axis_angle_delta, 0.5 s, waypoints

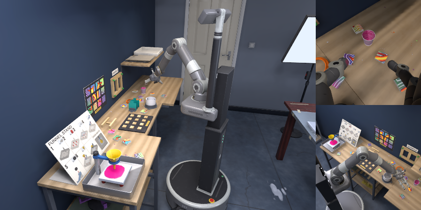R 736 -322 181, 62 -34 -71, -48 -88 0, 90, tips 0 -58 176, 30 124 158, 0 56 179, -30 125 157. Base. Camera -435 1513 951, 46 -78 -43, -86 -51 1

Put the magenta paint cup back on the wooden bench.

done
